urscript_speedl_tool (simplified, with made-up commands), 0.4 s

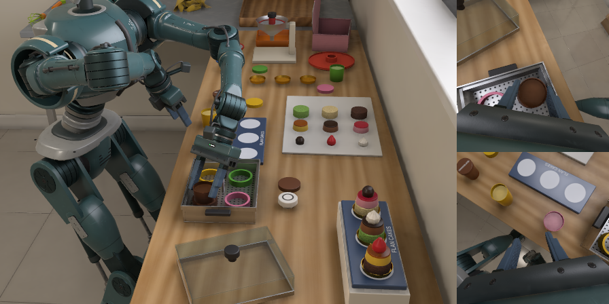R -161 729 1436, 33 90 27, 63 0 -78, 50. L -90 774 1143, -35 81 -47, -80 0 59, 51. Base. Camera 838, -2 51 86, 100 4 0

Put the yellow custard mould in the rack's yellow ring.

right: speedl(in_tool([-0.001, 0.000, 0.001, 0.00, 0.00, 0.00]), a=5)
right: rq_move(84)
left: speedl(in_tool([-0.001, 0.000, 0.001, 0.00, 0.00, 0.00]), a=5)
left: rq_move(104)
set_base([0.000, 0.000, 0.000])
